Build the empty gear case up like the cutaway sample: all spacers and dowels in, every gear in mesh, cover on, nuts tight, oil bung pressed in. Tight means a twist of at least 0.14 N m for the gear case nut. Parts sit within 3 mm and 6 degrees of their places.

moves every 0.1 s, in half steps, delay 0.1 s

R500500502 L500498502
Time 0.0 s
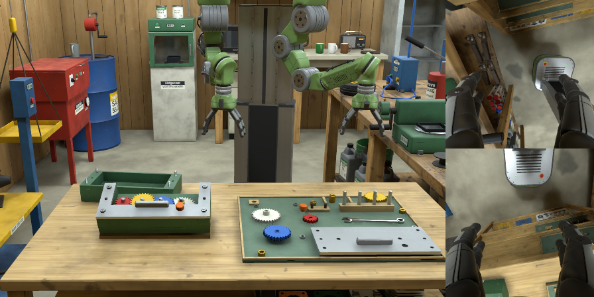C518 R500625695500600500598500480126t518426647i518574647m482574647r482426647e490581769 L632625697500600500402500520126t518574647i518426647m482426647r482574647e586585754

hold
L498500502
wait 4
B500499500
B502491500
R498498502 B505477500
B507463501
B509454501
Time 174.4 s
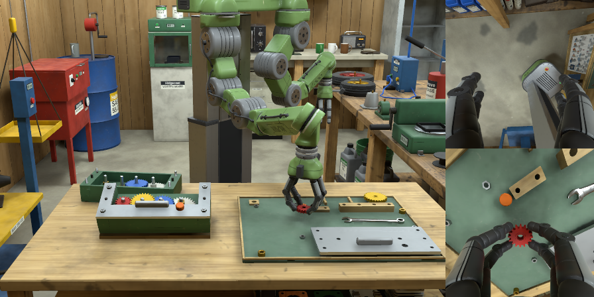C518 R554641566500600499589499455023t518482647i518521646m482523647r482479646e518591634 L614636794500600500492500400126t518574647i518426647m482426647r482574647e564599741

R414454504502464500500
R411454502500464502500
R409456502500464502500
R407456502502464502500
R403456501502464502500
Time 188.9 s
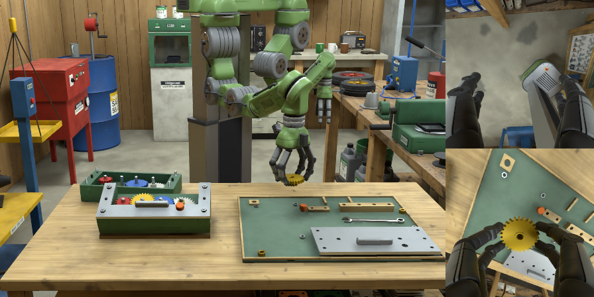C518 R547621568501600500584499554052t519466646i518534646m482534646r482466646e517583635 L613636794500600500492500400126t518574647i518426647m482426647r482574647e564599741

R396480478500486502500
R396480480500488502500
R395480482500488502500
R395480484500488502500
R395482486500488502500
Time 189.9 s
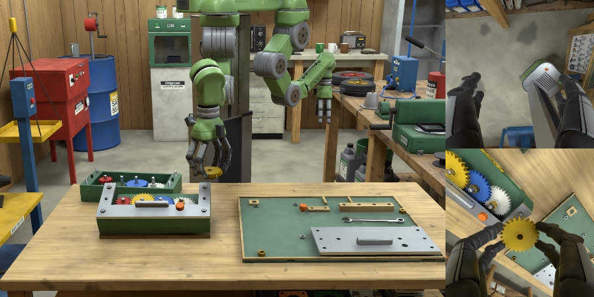C518 R486613561501600500568499573052t519466646i518534646m482534646r482466646e493573634 L613636794500600500492500400126t518574647i518426647m482426647r482574647e564599741

R398500534500490502500e466510517
R400500538500488502500e468504518
R403500541500488502500e468506518
R403500545500490502500e468506518
R405502547500490500500e468508518 Le500498500
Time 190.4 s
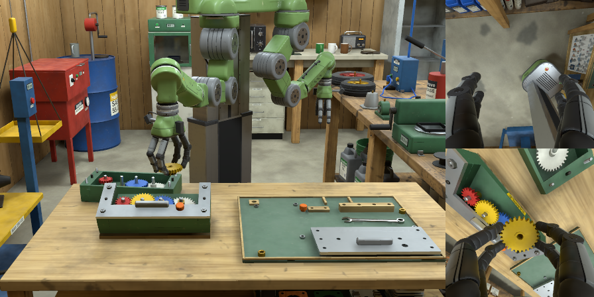C518 R458614571501600500560500580052t519466646i518534646m482534646r482466646e484576640 L613636794500600500492500400126t518574647i518426647m482426647r482574647e564599741

R409502555500488500500e471510522 Le500496500
R416502566502488502500e478510529 Le500496500
R425506573502488502500
R430514578500488502500e492500519 Le502508502
R436524579500488502500
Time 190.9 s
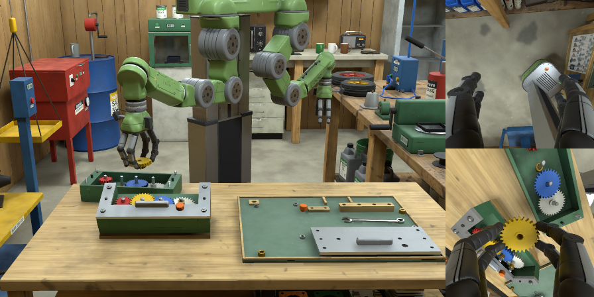C518 R435616589501600500550500587052t519466646i518534646m482534646r482466646e478578649 L613636794500600500492500400126t518574647i518426647m482426647r482574647e564599741

R440534581500488502500
R442540578500488500500
R446544578502488500500
R453540571502490502500
R465532555500492502500
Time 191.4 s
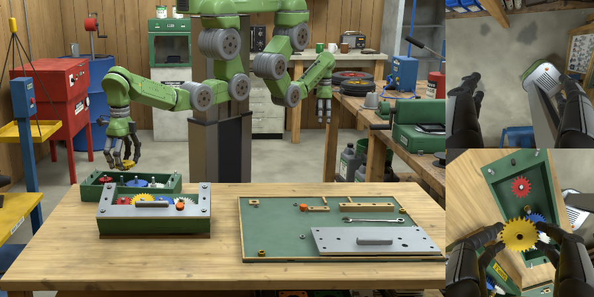C518 R420627611501600500540500592052t519466646i518534646m482534646r482466646e477584659 L613636794500600500492500400126t518574647i518426647m482426647r482574647e564599741

R480520535
R494510515502498500500
Re496524497
R500498500500500502500
hold
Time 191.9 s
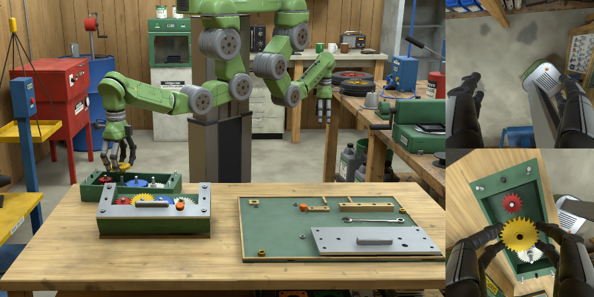C518 R417630615501600500538500593052t519466646i518534646m482534646r482466646e476587660 L613636794500600500492500400126t518574647i518426647m482426647r482574647e564599741

hold
R502510500
R500520500
R500520500
R500516500
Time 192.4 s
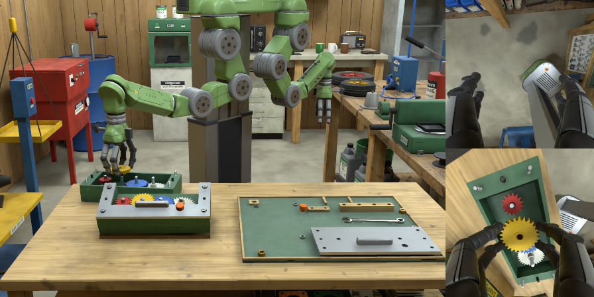C518 R417633615500600500538500592052t519466646i518534646m482534646r482466646e477589660 L613636794500600500492500400126t518574647i518426647m482426647r482574647e564599741

R500522500
R502534502
R502538502
R502536500502498498500i500472493m500474493
R500514498500484500500
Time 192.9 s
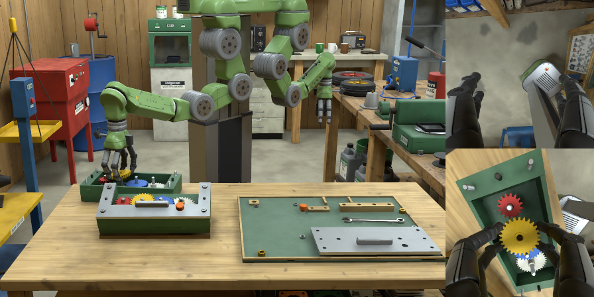C518 R417638615500600500538500593052t519466646i518534646m482534646r482466646e477592660 L613636795500600500492500400126t518574647i518426647m482426647r482574647e564599742

R504512499500470500500
R502510500500464498500
R502510500502462498500
R502508502502462498500
R502508502500464498500
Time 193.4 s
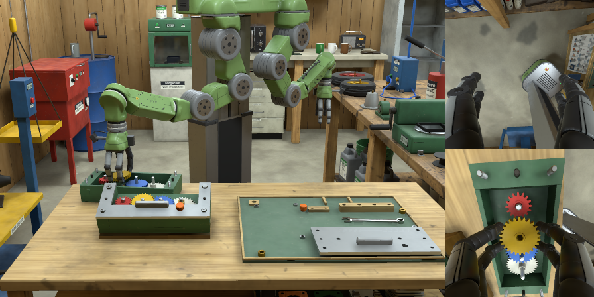C518 R417639615499600500510500600052t519466646i518534646m482534646r482466646e477591660 L613636794500600500492500400126t518574647i518426647m482426647r482574647e564599741

R502508502500464498500
R502508502500468498500
R502508502502494498500
R502510502502520498500
R502512502500534498500
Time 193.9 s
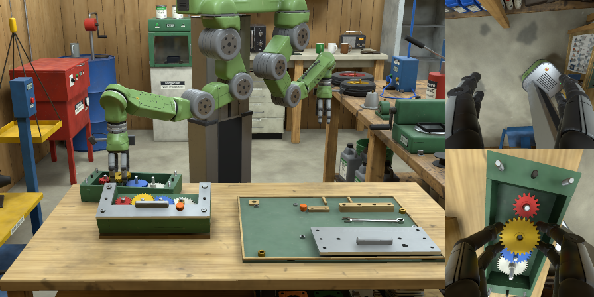C518 R417639615499600500494500600052t519466646i518534646m482534646r482466646e478591661 L613636794500600500492500400126t518574647i518426647m482426647r482574647e564599741

R502514502500534498500
R502514502502522498500
R502512502
hold
hold
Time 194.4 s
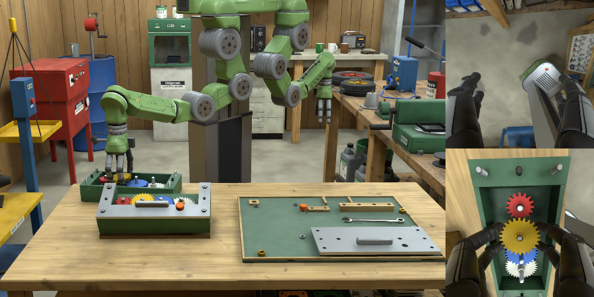C518 R417640615499600500511500599052t519466646i518534646m482534646r482466646e478593661 L613636794500600500492500400126t518574647i518426647m482426647r482574647e564599741

R500496502
R500486502500504498500
R502488500500516498500
R502492502500528498500
R502496502500536498500
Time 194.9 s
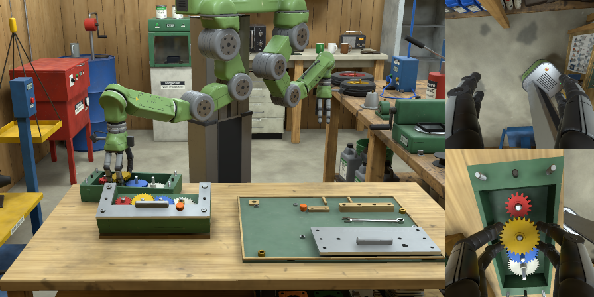C518 R417639615500600500522500598052t519466646i518534646m482534646r482466646e477592661 L613636794500600500492500400126t518574647i518426647m482426647r482574647e564599741

R502496502500534498500
R504500501500520500500
R502504502
R502504502502486498500
R504504501502470498500
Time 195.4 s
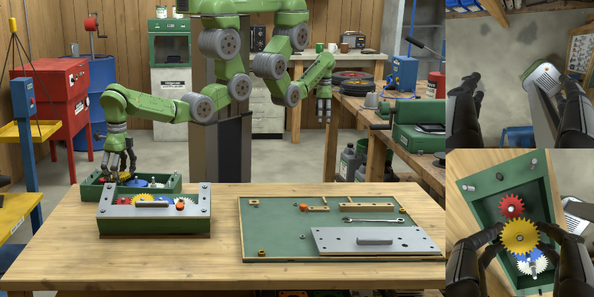C518 R417639615499600500536500593052t519466646i518534646m482534646r482466646e477593661 L613636794500600500492500400126t518574647i518426647m482426647r482574647e564599741

R504504499500464498500
R502502500500462498500
R502502502500462498500
R504502501500462500500
R502502502500462500500
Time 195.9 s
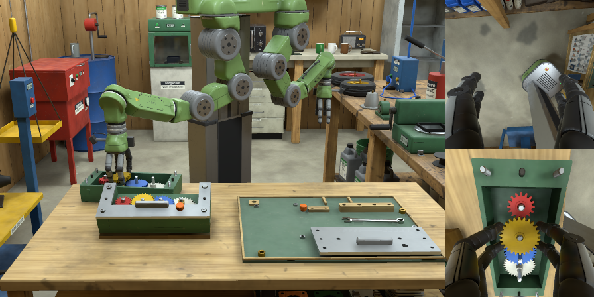C518 R417640615500600500503500600052t519466646i518534646m482534646r482466646e477592661 L613636794500600500492500400126t518574647i518426647m482426647r482574647e564599741

R502502502500468498500
R502502502500496498500
R502502502500522500500
R502506502502534500500
R502508502502534498500
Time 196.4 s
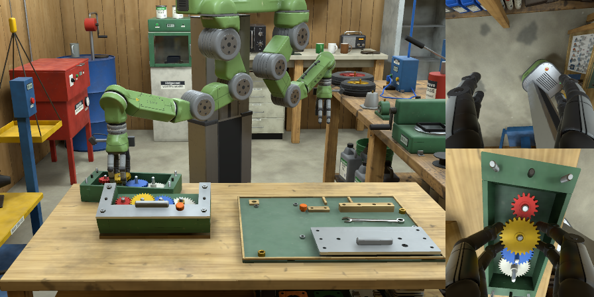C518 R417640615499600500501500600052t519466646i518534646m482534646r482466646e478592661 L613636794500600500492500400126t518574647i518426647m482426647r482574647e564599741

R502508502500522498500
R500508502
hold
hold
R500496502
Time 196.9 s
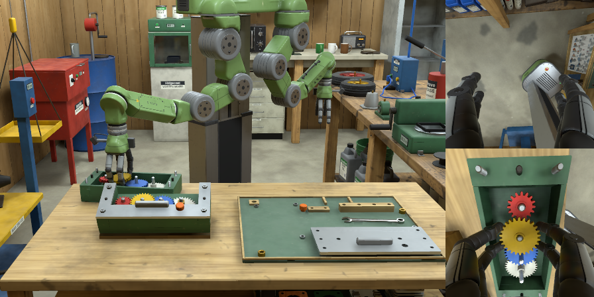C518 R417641615499600500510500599052t519466646i518534646m482534646r482466646e478593661 L613636794500600500492500400126t518574647i518426647m482426647r482574647e564599741

R500486502500504498500e496500497 Le500498500
R500486500500516498500
R500488500500530500500
R502490502500536500500
R502492502500534500500
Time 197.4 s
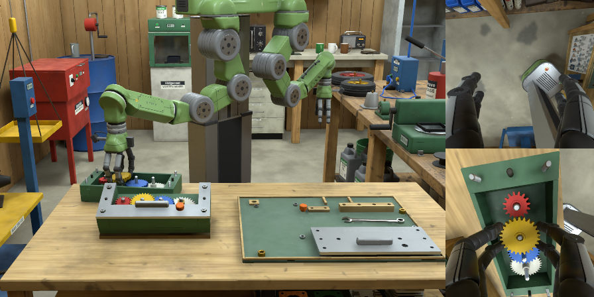C518 R417639615500600500529500596052t519466646i518534646m482534646r482466646e477594660 L613636794500600500492500400126t518574647i518426647m482426647r482574647e564599741

R502496500500520498500
R500500500500504498500
R502502502500486500500
R502502502500470500500
R502502502500464498500
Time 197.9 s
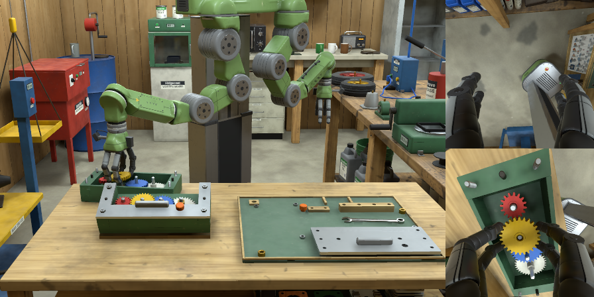C518 R417639615499600500527500596052t519466646i518534646m482534646r482466646e477594660 L613636794500600500492500400126t518574647i518426647m482426647r482574647e564599741

R502502502500464498500
R502502502502464498500m500473491
R502502502502464498500
R502502502500464498500
R502502502500468500500
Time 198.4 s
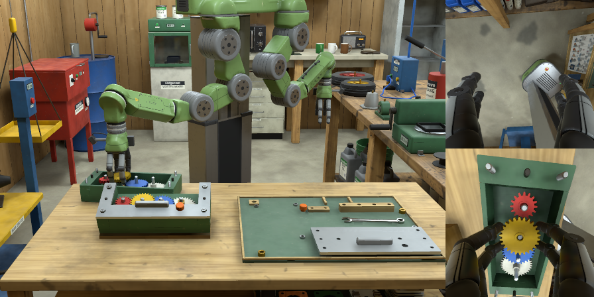C518 R417639615500600500492500600052t519466646i518534646m482534646r482466646e477592660 L613636794500600500492500400126t518574647i518426647m482426647r482574647e564599741

R502504502500494500500
R502506502500522498500
R502508502500536498500
R502510502500536498500
R502510502502522500500
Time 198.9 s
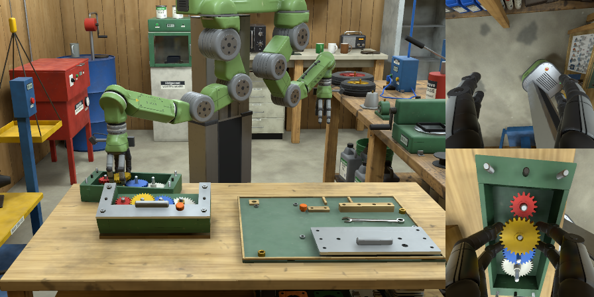C518 R417640615500600500504500600052t519466646i518534646m482534646r482466646e477593661 L613636794500600500492500400126t518574647i518426647m482426647r482574647e564599741

R502510502
hold
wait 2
Rt500514497i500479495m500480495r500521495
R500504502t500505499i500493499m500493499r500507499
Rt500499500i500500501m500501500r500499500
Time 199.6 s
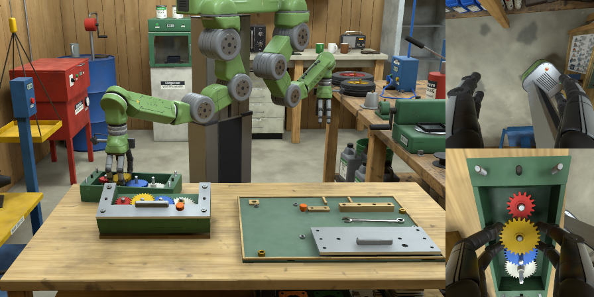C518 R417641615499600500510500599052t519466646i518534646m482534646r482466646e478594661 L613636794500600500492500400126t518574647i518426647m482426647r482574647e564599741

R500504500t500499500i500501500m500501500r500499500
Rt500499500i500502500m500502500r500499500
R500498500t500498500i500502500m500502500r500499500
R500480502t500495500i500505500m500506500r500495500
R500462502t499494500i500506500m500506500r500494500
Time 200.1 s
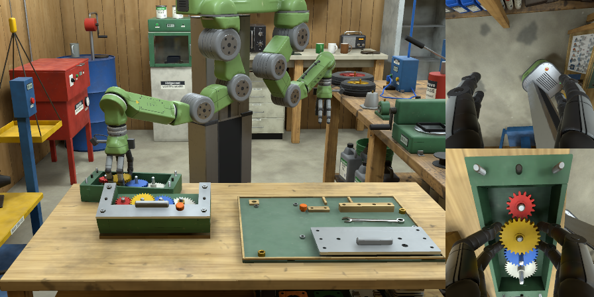C518 R417641615500600501511499599059t519463646i518537646m482537646r482463646e477593660 L613636794500600500492500400126t518574647i518426647m482426647r482574647e564599741

R500456502t499497500i500504500
R500462500m500501500r500498500
R500478500
R500492500
hold
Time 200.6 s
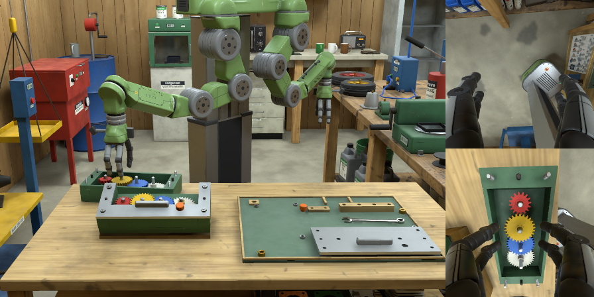C518 R417632615500600500511500599067t518458646i518542646m482542646r482458646e477589660 L613636794500600500492500400126t518574647i518426647m482426647r482574647e564599741

hold
hold
R502498502
R504500501
R504500501
hold
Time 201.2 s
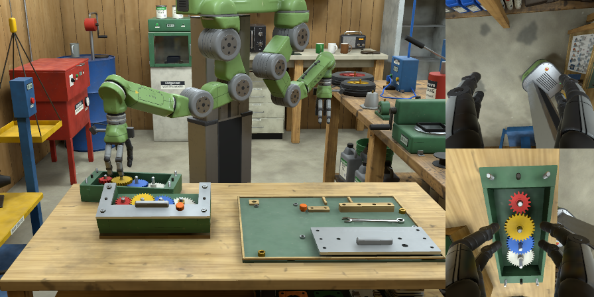C518 R418632615500600501511499599067t518459646i518542646m482542646r482458646e477589660 L613636794500600500492500400126t518574647i518426647m482426647r482574647e564599741

hold
hold
B504499500
B516496500
B529493500
B534492499
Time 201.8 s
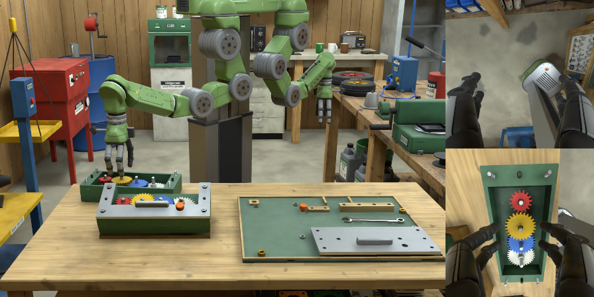C518 R419632613500600500511500599067t518459646i518542646m482542646r482458646e480589654 L615636792500600500492500400126t518574647i518426647m482426647r482574647e567599736

B530493499
R504500497500500500500 B517496500
R495498509
hold
hold
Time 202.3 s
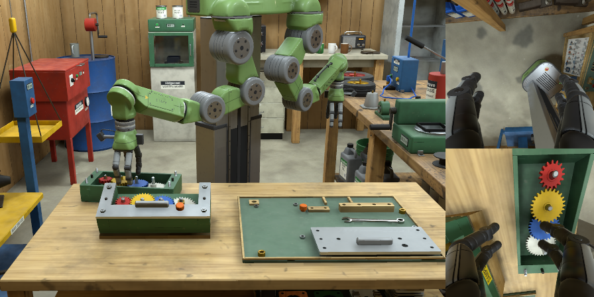C518 R426633601500600501511499599067t518459646i518542646m482541646r482458646e485589647 L622636780500600501492501400126t518574647i518426647m482426647r482574647e572599728

hold
hold
hold
hold
hold
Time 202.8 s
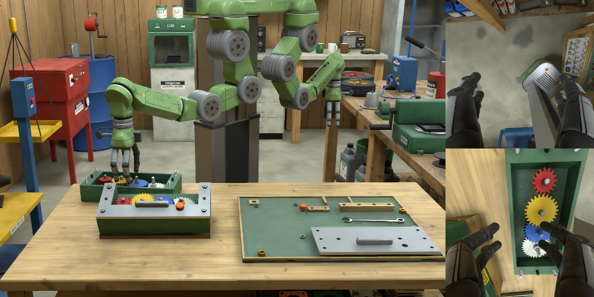C518 R426632602500600500511500599067t518459646i518542646m482541646r482458646e485589647 L621636781500600500492500400126t518574647i518426647m482426647r482574647e572599729

hold
R505476491500504500500t500501500i500499500m500499500r500501500e495494491
R514452472500510498500t500507500i500493500m500493500r500507500e491484481
R522436451500516498500t500512500i500488500m500488500r500512500e488466473 Le500502500
R530436435500520498500t500512500i500488500m500488500r500512500
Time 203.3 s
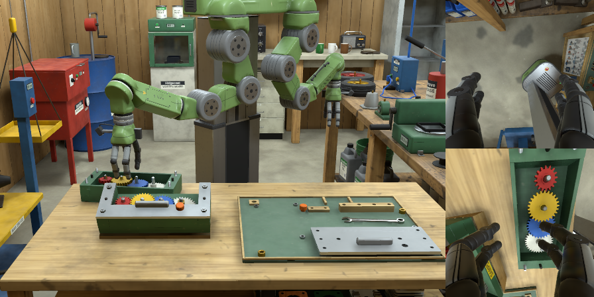C518 R427627600500600500514500599064t518461646i518540646m482540646r482460646e484588646 L621636782500600500492500400126t518574647i518426647m482426647r482574647e572599729

R542454424500524498500t500511500i500488500m500488500r500512500
R553474418497528496500t500501500i500499500m500498500r500501500
R564486423497528496500t500505499i500492498m500491498r500509498
R571492428497530496500t500501500i500498500m500498500r500502500
R578494433497530496500t500504501i500496501m500496501r500504501
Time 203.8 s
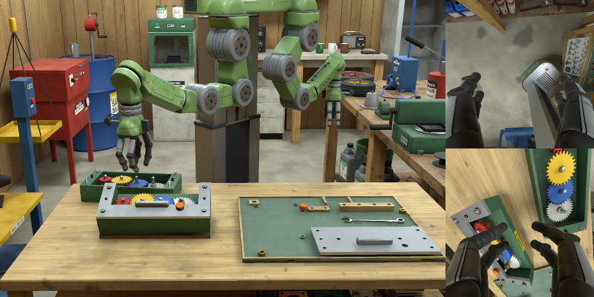C518 R439617579503600500537499593038t518473646i518527646m482526646r482473646e483581635 L621636781500600500492500400126t518574647i518426647m482426647r482574647e572599729

R584494438495530497500t500503501i500498501r500502501
R585494442495532497500t500506499i500491498m500491498r500509498
R585494442497532496500t500501500i500498500m500499500r500502500
R585496442497530496500m500501500
R585496442495530497500
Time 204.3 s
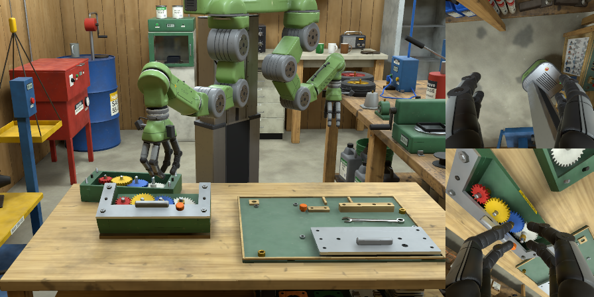C518 R462615561504600497563500578024t518480646i518519645m482519646r482481645e489582628 L621636781500600500492500400126t518574647i518426647m482426647r482574647e572599729

R583498442495532497500
R583498444495532497500
R583500444495532497500
R581500445496532499500
R579500445494532499500
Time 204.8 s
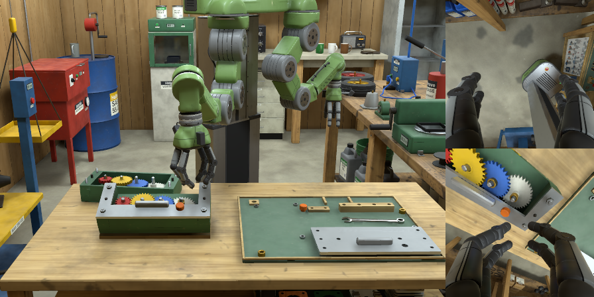C518 R485615544505600493583500556028t518478647i518522646m482522647r482479647e495585617 L621636781500600500492500400126t518574647i518426647m482426647r482574647e572599729

R580506447494532497500
R576524449495530497500
R570540450496530499500
R566554453494528499500
R564562453494528499500
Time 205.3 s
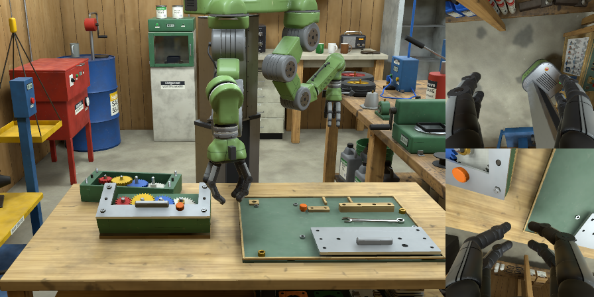C518 R508622527503599489597500526028t518478647i518522646m482522647r482479647e506594603 L621636781500600500492500400126t518574647i518426647m482426647r482574647e572599729

R563564455494528499500
R559560458494526499500
R548550465494520499500
R535536475494514499500
R517520490496508501500
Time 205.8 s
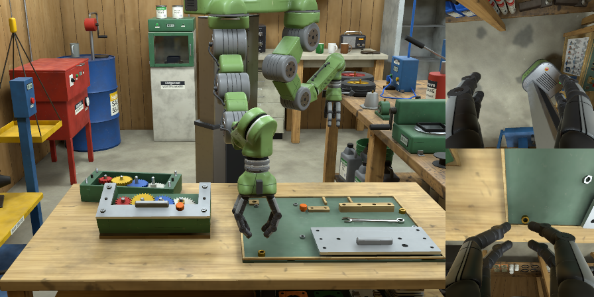C518 R523638516500599486600500505028t518478647i518522646m482522647r482479647e513594599 L621636781500600500492500400126t518574647i518426647m482426647r482574647e572599729

hold
R498498500
hold
R498498502
hold
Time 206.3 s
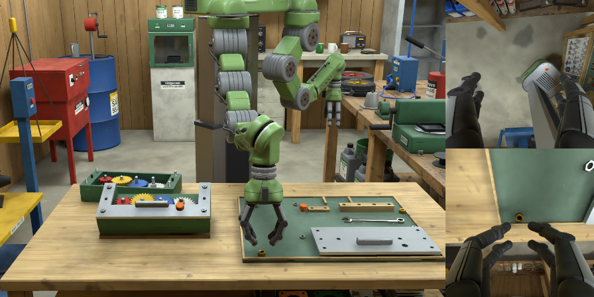C518 R525640514500599485600501501028t518478647i518522646m482522647r482479647e514593599 L621636781500600500492500400126t518574647i518426647m482426647r482574647e572599729

hold
R498496502
R496496503
hold
hold
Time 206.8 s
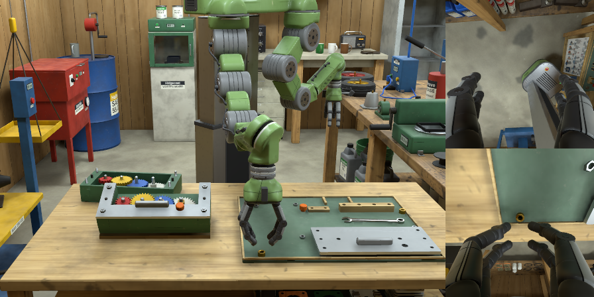C518 R525640514500599484600501501028t518478647i518522646m482522647r482479647e514593599 L621636781500600500492500400126t518574647i518426647m482426647r482574647e572599729

hold
R502518498510500499500
R501536496518500500500
R499538496514500500500
R500534500506502499500t500503500i500498500m500497500r500503500
R500524502t500505500i500495500m500495500r500505500
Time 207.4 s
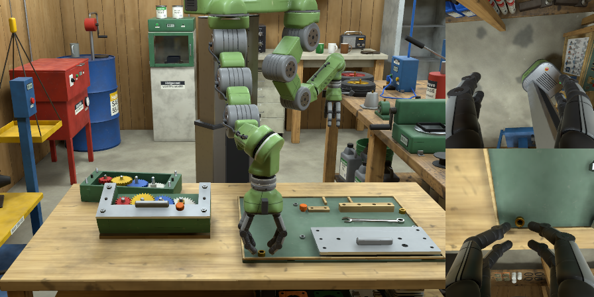C518 R525646513500600494600500502028t518478647i518522646m482522647r482479647e514587594 L621636781500600500492500400126t518574647i518426647m482426647r482574647e572599729

R501516504500500500500t500505500m500495500
R499506504t500505500i500495500m500495500r500505500
Rt500502499i500497499m500497499r500503499
Rt500507498i500491497m500491497r500509497
Rt500510496i500485494m500486494r500514494
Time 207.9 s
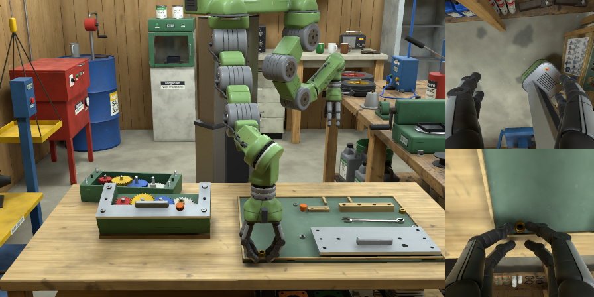C518 R525651513500600495600500501016t518484647i518517646m482516646r482485646e514587593 L621636781500600500492500400126t518574647i518426647m482426647r482574647e572599729

Rt500511496i500484494m500486494r500514494
Rt500511496i500484494m500490496r500510496
R500492502
R500484502
R500474502
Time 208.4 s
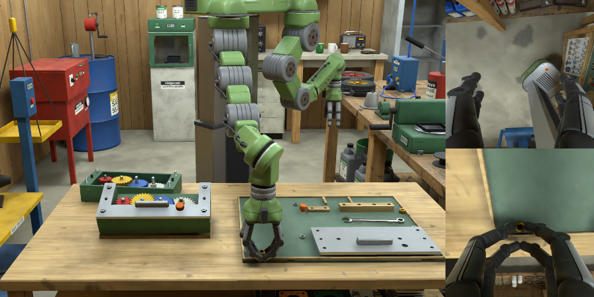C518 R525650513500600495600500501013t518486646i518514646m482506643r482494643e514587593 L621636781500600500492500400126t518574647i518426647m482426647r482574647e572599729

R501472504
R501480504
hold
R498498502
hold
